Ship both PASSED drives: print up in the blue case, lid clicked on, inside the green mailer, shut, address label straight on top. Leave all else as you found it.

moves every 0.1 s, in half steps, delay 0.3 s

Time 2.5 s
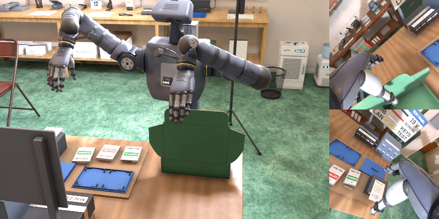C527 R402637582500600500473500404096t515488623i521606624m504606625r487607622l472604602e392596684 L507642525500600500527500596096t515512623i521394624m504394625r487393622l472396602e584630566

hold
R500498500 L500498500
R500490500e500490500 L500490500e500490500
R500480500e500480500 L500480500e500480500
R502472501e500470500 L502472501e500472500
R502464501e500464500 L502464501e500464500
R500456500e500460500 L502456501e500458500
R500448500e503458500 L500450500e497454500
R500454500e503460500 L500454500e497458500
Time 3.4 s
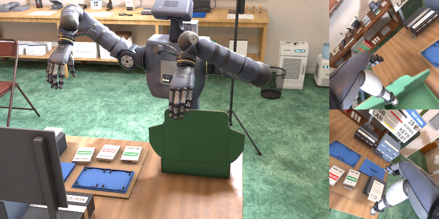C527 R402633581500600500473500404096t515488623i521606624m504606625r487607622l472604602e392592684 L507638525500600500527500596096t515512623i521394624m504394625r487393622l472396602e584626566

R500462500e500462500 L500460500e498462499
R500462500e499462502 L500462500e500462500
R500460500e500460500 L500460500e500460500
R500462500e500460500 L500462500e500462500
R502462501e500460500 L500460500e500460500
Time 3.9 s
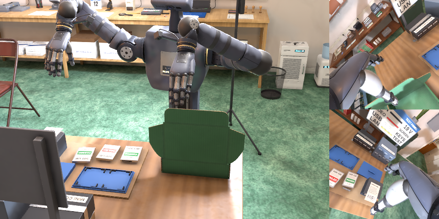C527 R402621581500600500473500404096t515488623i521606624m504606625r487607622l472604602e393580684 L507625525500600500527500596096t515512623i521394624m504394625r487393622l472396602e583615566

R502462501e499462502 L500462500e500460500
R500458500e500462500 L500460500e500460500
R500460500e500462500 L502460501e500462500
R500464500e500462500 L500462503e500462500
R500464500e500462500 L500464500e500464500
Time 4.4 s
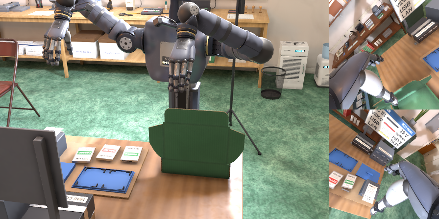C527 R402610582500600500473500404096t515488623i521606624m504606625r487607622l472604602e393569684 L507614525500600500527500596096t515512623i521394624m504394625r487393622l472396602e583603566

R500464500e500462500 L500464500e500464500
R500462500e500462500 L500462500e500462500
R500462500e499462502 L500462500e500462500
R500460500e499462502 L500462500e500460500
R502462501e500462500 L500462500e500460500
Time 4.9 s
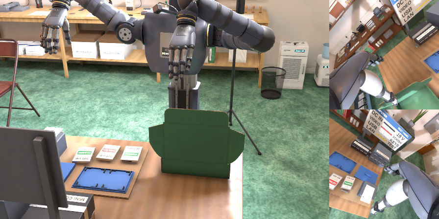C527 R402599581500600500473500404096t515488623i521606624m504606625r487607622l472604602e393559684 L507603525500600500527500596096t515512623i521394624m504394625r487393622l472396602e583593566

R502462501e500462500 L502462501e500462500
R500462500e500462500 L502460501e500462500
R500462500e500462500 L500460500e500462500
R500462500e500462500 L500462500e500462500
R500462500e500462500 L500462500e500462500
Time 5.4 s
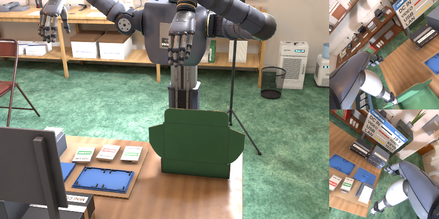C527 R402589582500600500473500404096t515488623i521606624m504606625r487607622l472604602e392548684 L507594525500600500527500596096t515512623i521394624m504394625r487393622l472396602e583582566

R500464500e500462500 L500464500e500464500
R500470500e497464500 L500470500e503466500
R500478500e497470500 L500480500e503474500
R500488500e499484502 L500488500e503486500
hold
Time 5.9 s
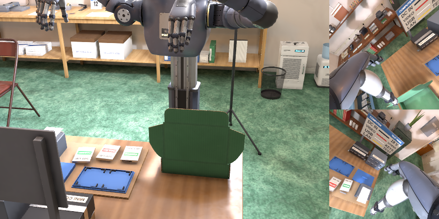C527 R402579581500600500473500404096t515488623i521606624m504606625r487607622l472604602e393537684 L507583525500600500527500596096t515512623i521394624m504394625r487393622l472396602e583571566

hold
hold
hold
hold
R500500503
R494502508
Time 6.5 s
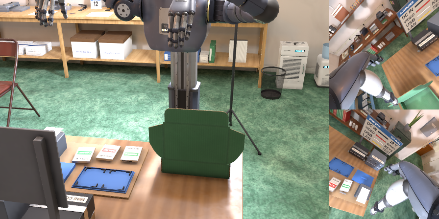C527 R402575581500600500473500404096t515488623i521606624m504606625r487607622l472604602e392533684 L507579525500600500527500596096t515512623i521394624m504394625r487393622l472396602e584568566

R484510515503496500500
R471520526504492501500
R462530534506490499500e476540529 L499500502
R461542543506486499500e472552534
R466554547507480498500e468568536
R471566546508474496500e467582531
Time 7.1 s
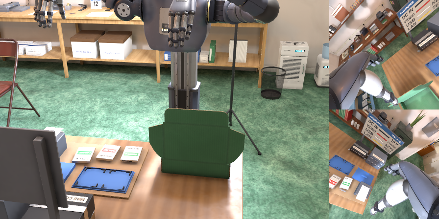C527 R398577585500600502476502403096t515488623i521606624m504606625r487607622l472604602e390537687 L507579525500600500527500596096t515512623i521394624m504394625r487393622l472396602e584568566

R483578540508468496500e468594523
R499584532505460496500e469604515
R516586522504454495500
R535584513504448495500
R549580504500444497500e485602477
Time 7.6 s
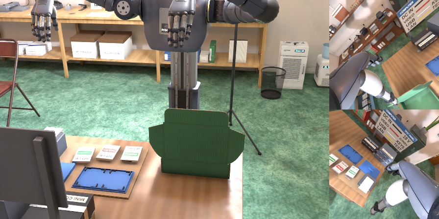C527 R390594597502600508498508400096t515488623i521606624m504606625r487607622l472604602e381558695 L507579525500600500527500596096t515512623i521394624m504394625r487393622l472396602e584568566

R561570495495442496500e489606462
R568560488492442497500e496594455
R571546485490444500500e500576453
R569538484490450500500e504566451
R562528486490456500500e506554455
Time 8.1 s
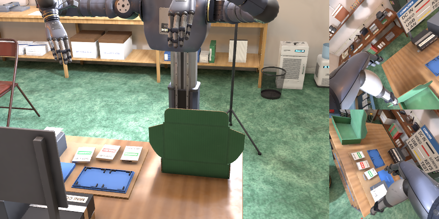C527 R400617600501600508547507412096t515488623i521606624m504606625r487607622l472604602e375588691 L507579525500600500527500596096t515512623i521394624m504394625r487393622l472396602e584568566

R551518488491464498500e506540465
R538512493493476500500
R521506495496486499500
R508502499
R503500500500500500500
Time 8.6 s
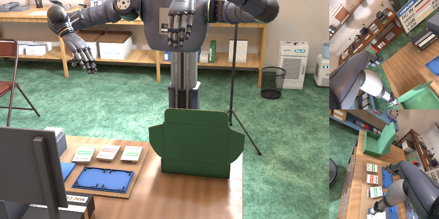C527 R418626595500600499581500442096t515488623i521606624m504606625r487607622l472604602e377605678 L507579525500600500527500596096t515512623i521394624m504394625r487393622l472396602e584568566

R500498500
hold
hold
hold
B500500503
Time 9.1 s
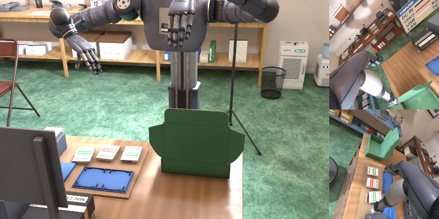C527 R421627594499600497585499447096t515488623i521606624m504606625r487607622l472604602e377607676 L507579525500600500527500596096t515512623i521394624m504394625r487393622l472396602e584568566

B501500514
B503500530
R504500498 L507500498 B504500545
B505500557
B505500564
R504500498 L504500501 B506500568
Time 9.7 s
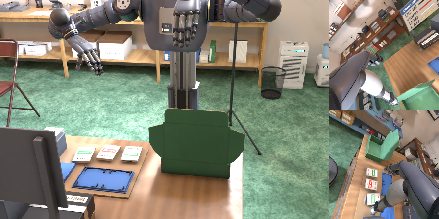C527 R424627590500600497587499451096t515488623i521606624m504606625r487607622l472604602e377607669 L513579525500600500523500597096t515512623i521394624m504394625r487393622l472396602e588568569

R502500501500498500500 B506500567
B505500562
B504500552
R499498502 B503500540
R496498502 B502500525
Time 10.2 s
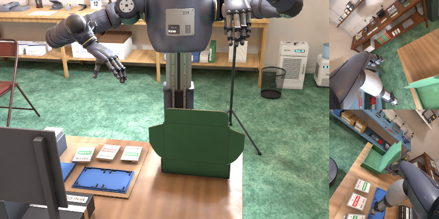C527 R448627567500600497596499474096t515488623i521606624m504606625r487607622l472604602e383607633 L551579525500600500498500600096t515512623i521394624m504394625r487393622l472396602e612568587

L494498501
R493500502500502500500 L493498500
hold
L497500500
R503500500
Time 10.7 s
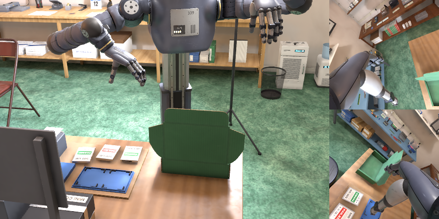C527 R463627558500600498599499487096t515488623i521606624m504606625r487607622l472604602e389607614 L570579530500600500485500599096t515512623i521394624m504394625r487393622l472396602e623568599

hold
hold
hold
hold
hold
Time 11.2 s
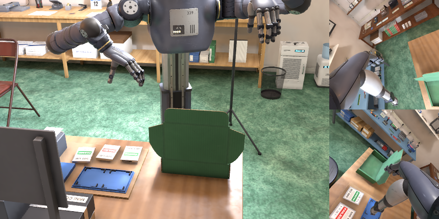C527 R462627558500600498599499486096t515488623i521606624m504606625r487607622l472604602e389607615 L569579529500600500486500599096t515512623i521394624m504394625r487393622l472396602e622568598

Rr500498500
Ri501500500m501500500r500475500l501490505
Ri502500500m502500500r501445484l504460505
Ri502500500r502442458l507438483
Rr502464448l506450456
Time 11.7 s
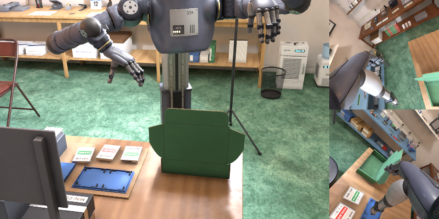C527 R462627558501600498599499486096t515488623i521606624m504606625r487606622l472604602e389607615 L569579529500600500486500599096t515512623i521394624m504394625r487393622l472396602e622568598

Rr501489464l503478457
Rl500499478
Rr501500496l500500494
R500506500t500505501i500492501m500495500l500501496 L502504501t500495501i500504501m500505500r500505500l500503502
R500530500t500512501m500488500 L508522503500502507500t500489501i500512501m500512500r500512500l500509505
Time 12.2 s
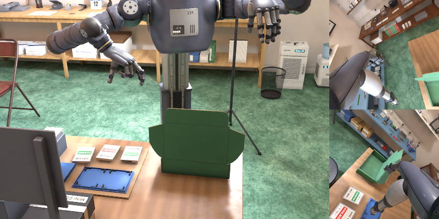C527 R462627558501600498599499486096t515488623i523606624m506606625r490540570l479538568e389607615 L569579529500600500486500599096t515512623i521394624m504394625r487393622l472396602e622568598

R500556500t500508501i501493500m500488500 L515544503500506513500t500488501i500514501m500512500r500512500
R503572500t500506500i501495500m500495500 L522568504500510520500t500487500i500511500m500512500r500512500l501509504
R503582500i500498500 L528586506501512526500t500488500i500511500m500512500r500512500l501510503
R503586500t500510501i500496501m500496500r500500498l501500498 L532594507501512528500t500488500i500511500m500512500r500512500l500510502
R500584500t500501500i500499500m501500500r499500500l501500500 L531596508501512528500t500495500i500501500m500501500r500506500
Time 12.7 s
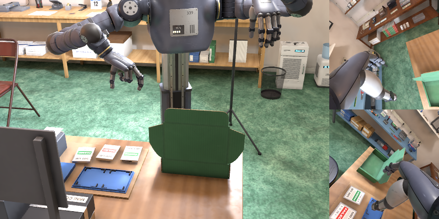C527 R462634558501600498599499486084t515497624i523597625m506596625r491540566l478539560e389608617 L570584530495600500488499599081t515502624i521406626m504404625r488404622l472403606e626572600

R498584499t500507500i500496500m500497500r500500499l500500499 L530596510500512527500t501483498i500507499m500503499r500505500l500505500e545560560
R498586499t500497500i500500499m501500500r500500501l500500501 L528596509500512527500t500499500i500501500m500501500
R500584500t500497500i500501500 L530598507501512528500t500487498i500510499m500507499r500502500
R500584500m500501500 L532598507500512530500t499505500i500501500m500503500
R500584500 L532598507500512530500i500499500
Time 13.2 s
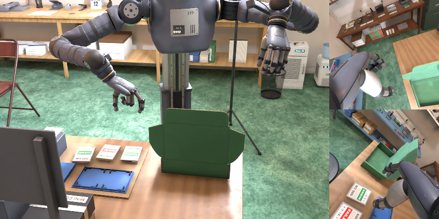C527 R462657558501600498599499486074t515504625i524592626m506593625r490540566l479539559e389614621 L577610532470595503500497600054t516485624i521418626m504416625r488418622l472416609e640592614

R500586500 L532598507500510527500t500507501m500500501
R500584500 L528594506501510526500
R500582500 L525586506502510524500
R498572499 L519566504500508520500
R498556499 L513546502499506512500
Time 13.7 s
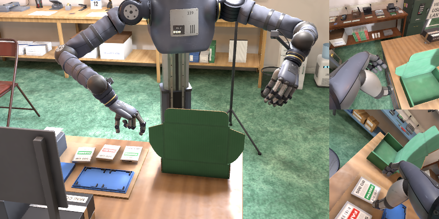C527 R462681558501600498599499486077t515501625i524593625m506593625r490540566l479539560e393624624 L585637534446584509513498599049t515485624i521421625m504420625r488420622l473418609e645607628

R500528500498498499500 L506524502498504506500
L500506503500500503500
hold
hold
R500500500
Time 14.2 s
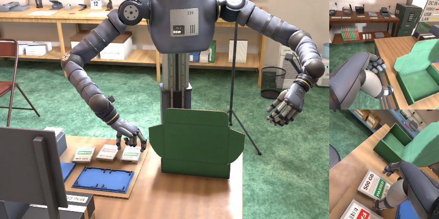C527 R462698557501600498599499487077t515501625i524593625m506593625r490540566l479539560e398632625 L589652535434574513520501598050t515486624i521421625m504421626r488420622l473418609e642616631

hold
R501508498
R501520498499502502500
R500526500
R500526500
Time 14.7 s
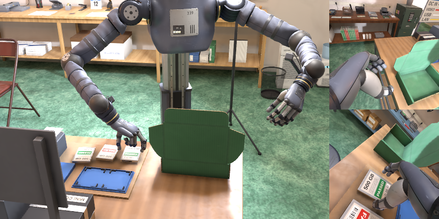C527 R462698557501600497599499487077t515501625i524593625m506593625r490540566l479539560e398632625 L589652535434574513519500598050t515486624i521421625m504421626r488420622l473418609e642616631

R500518500
hold
hold
Rm500499500
R497498500t500508500i500491500m500495500
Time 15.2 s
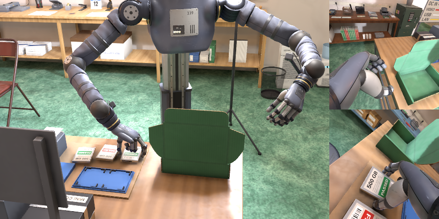C527 R462704557500600497599499486077t515501625i524593625m506593625r490540566l479539560e400635625 L589652535434574513519500598050t515486624i521421625m504421626r488420622l473418609e642616631

R496494499t500509500i500490500
R497480500t500503500i500501500m500495500
R498464496t500497500m500495500 L500500500
R492462474501502498500t500499500i500499500m500499500
R485470449501502496500t500508500i499493500m500497500r500501498l500500499
R481486431500504493500t501517499i499489500m500495499r500500497l500500497
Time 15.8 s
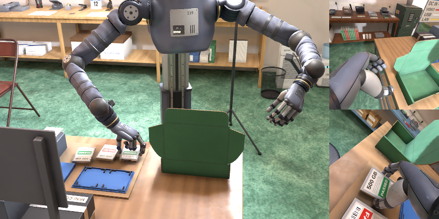C527 R461701557500600497599499486069t515505625i524590626m506588625r490540566l479539560e399634625 L589652535434574513519500598050t515486624i521421625m504421626r488420622l473418609e642616631

R478496422499506492500t500500499i500499500m500497500r499500500l500499500
R477500421498506493500t500500499i500499500m500498500r500500501l500500501
R477500423498504493500t499496500i501501500m500501500r500500502
R482500437498504493500
R487498453498504496500
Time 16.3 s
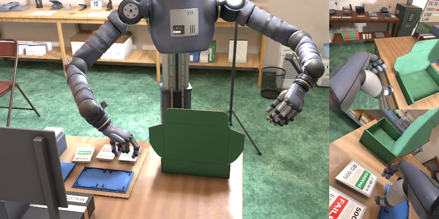C527 R457696540506600496598494482056t515512624i523584626m506583625r490540565l479539559e403634617 L589652535434574513519500598050t515486624i521421625m504421626r488420622l473418609e642616631

R493498475
hold
hold
hold
R503502522500500503500t500496500i500504500m500504500
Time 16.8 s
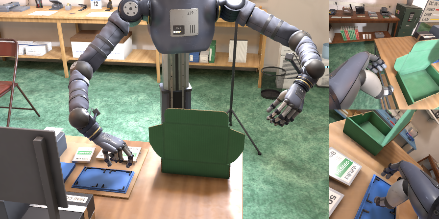C527 R453696527510599495597489480058t515511624i524583626m506584625r490540566l478539560e411636607 L589652535434574513519500598050t515486624i521421625m504421626r488420622l473418609e642616631

R511504546t500491500i500509499m500509500
R517506565501498506500
R519506579501498508500i500505500e460486550
R521506585501498508500e458480551
R521506583502498507500
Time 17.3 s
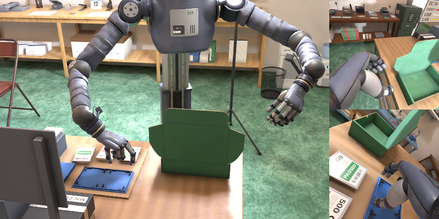C527 R455696534508600495598491480070t515505624i524590625m506590625r490540566l478539560e408636611 L589652535434574513519500598050t515486624i521421625m504421626r488420622l473418609e642616631

R517506567502498504500
R513504547502498504500
R507502525
hold
hold
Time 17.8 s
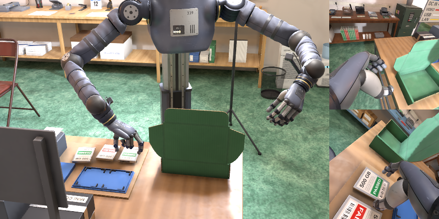C527 R460698555501600497598498482076t515502624i524593625m506592625r490540566l478539560e398632624 L589652535434574513519500598050t515486624i521421625m504421626r488420622l473418609e642616631

hold
R498514499
R497526498
R498526499
R498522499
